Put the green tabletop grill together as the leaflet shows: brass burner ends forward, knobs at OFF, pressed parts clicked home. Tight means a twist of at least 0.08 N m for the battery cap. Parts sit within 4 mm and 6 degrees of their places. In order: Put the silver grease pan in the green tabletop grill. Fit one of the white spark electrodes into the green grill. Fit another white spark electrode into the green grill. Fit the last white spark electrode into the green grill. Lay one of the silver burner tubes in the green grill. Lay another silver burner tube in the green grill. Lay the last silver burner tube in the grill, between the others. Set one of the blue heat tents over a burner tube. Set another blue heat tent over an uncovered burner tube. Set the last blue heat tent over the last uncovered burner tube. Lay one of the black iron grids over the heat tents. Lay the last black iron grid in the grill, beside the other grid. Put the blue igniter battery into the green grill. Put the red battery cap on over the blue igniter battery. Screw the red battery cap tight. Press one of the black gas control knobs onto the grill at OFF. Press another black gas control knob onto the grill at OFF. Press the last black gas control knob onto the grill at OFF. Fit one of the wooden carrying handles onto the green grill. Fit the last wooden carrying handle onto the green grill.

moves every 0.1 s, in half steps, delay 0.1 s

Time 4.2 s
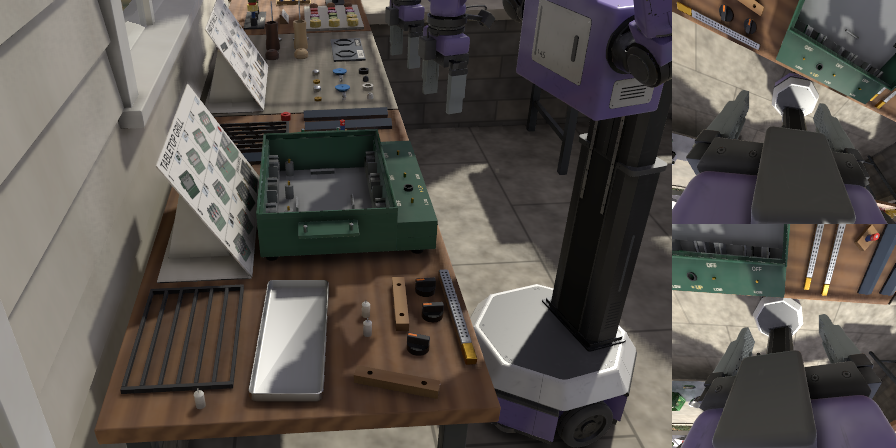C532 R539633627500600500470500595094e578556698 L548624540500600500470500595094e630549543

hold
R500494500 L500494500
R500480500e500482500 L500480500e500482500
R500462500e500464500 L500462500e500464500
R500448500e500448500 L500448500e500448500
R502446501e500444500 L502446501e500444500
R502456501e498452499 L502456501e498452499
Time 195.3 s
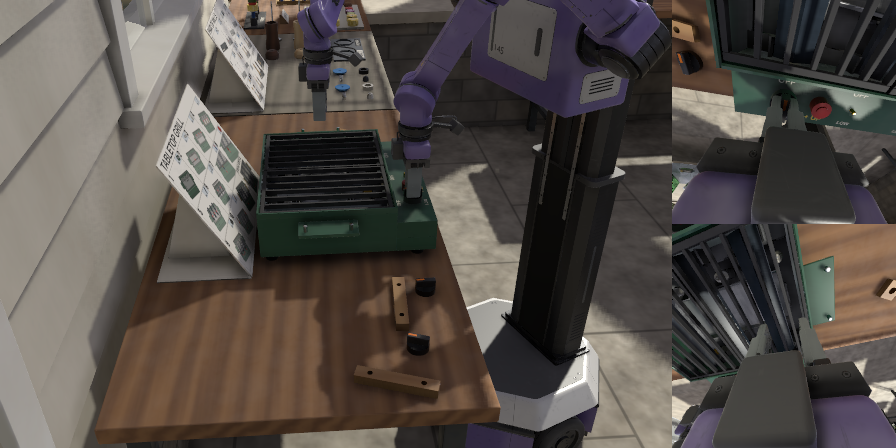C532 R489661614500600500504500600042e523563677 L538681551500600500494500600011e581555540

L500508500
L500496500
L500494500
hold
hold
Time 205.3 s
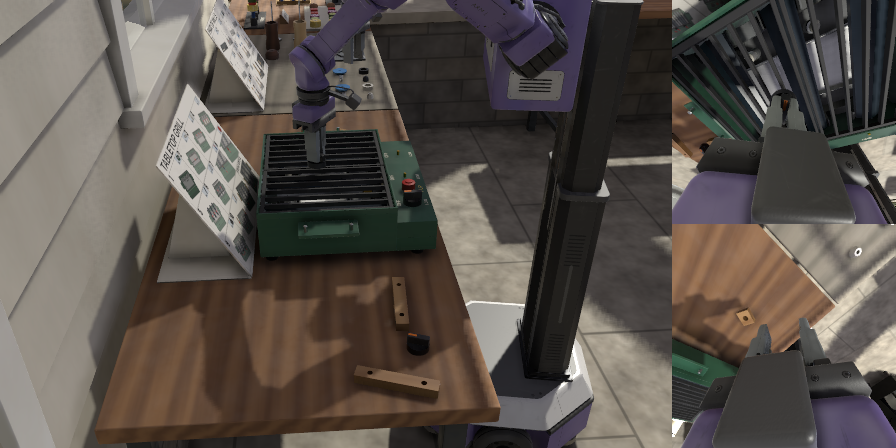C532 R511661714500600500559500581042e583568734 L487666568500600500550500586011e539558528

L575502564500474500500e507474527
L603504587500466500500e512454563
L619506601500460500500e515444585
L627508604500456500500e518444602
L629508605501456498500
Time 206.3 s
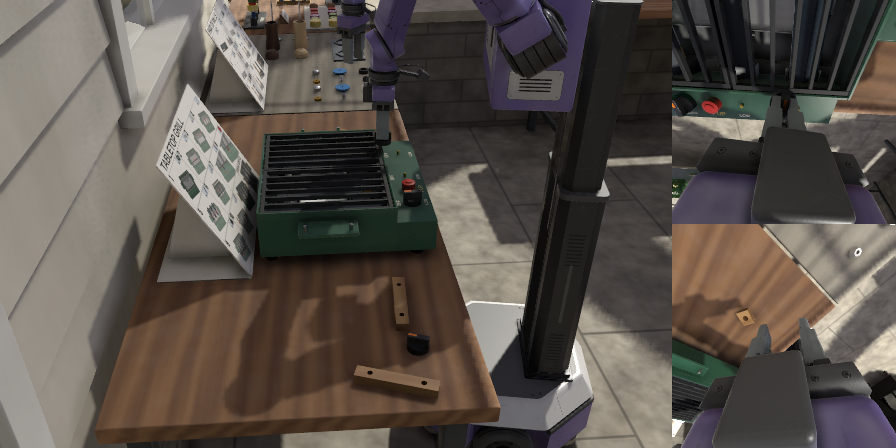C532 R511661714500600500559500581042e583568734 L528669602499600499505501600011e546545558

L531548525
L510532510
L503514502503498500500
hold
hold
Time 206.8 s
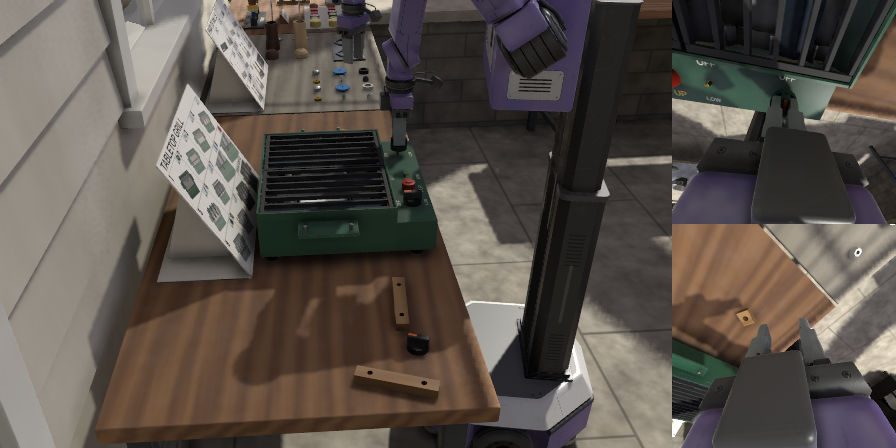C532 R511661714500600500559500581042e583568734 L535677608500600500495500600011e546548571

hold
hold
L497502500
L497506500
L497512500
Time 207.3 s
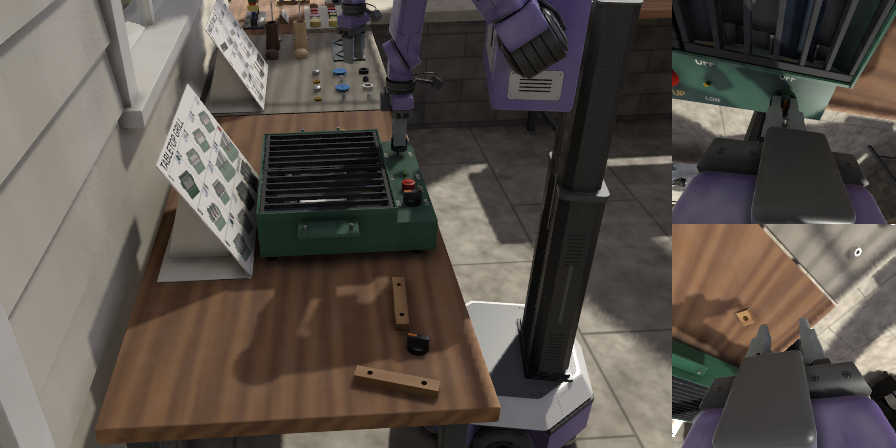C532 R511661714500600500559500581042e583568734 L535677608500600500495500600011e546548571

L500516500
hold
L500508500
hold
hold
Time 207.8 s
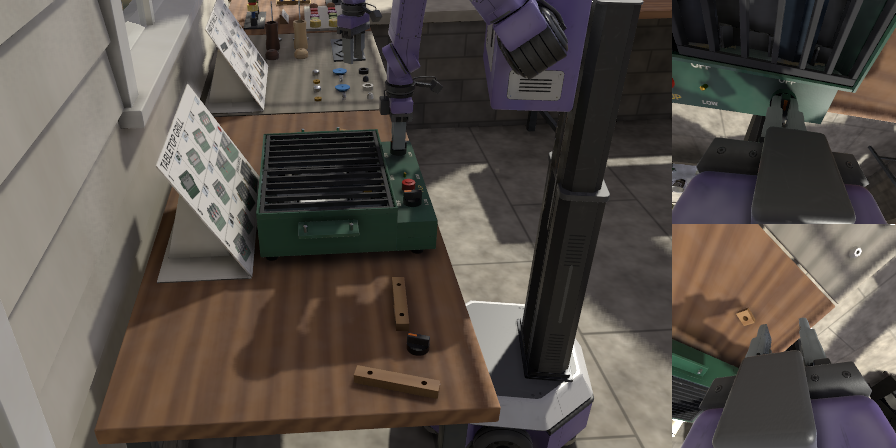C532 R511661714500600500559500581042e583568734 L535680608500600500495500600011e546549573

hold
L500510500
L500520500
L500522500
L500518500
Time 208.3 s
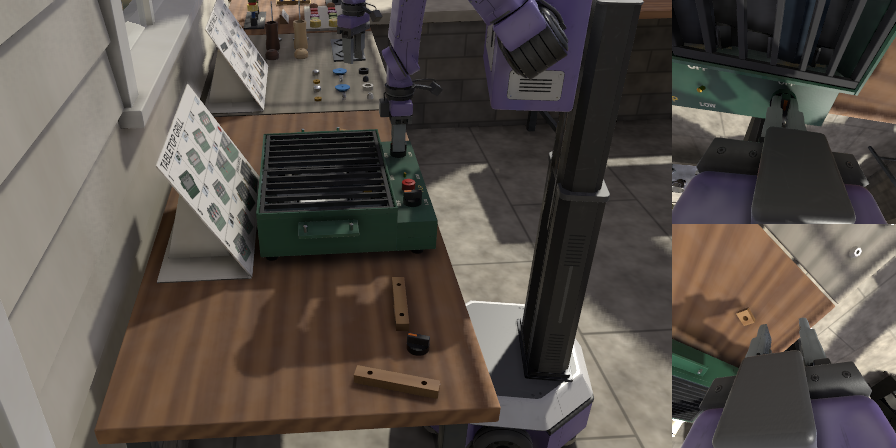C532 R511661714500600500559500581042e583568734 L535681608500600500495500600011e545550574

L502508501
L502498501
L502496501
hold
hold
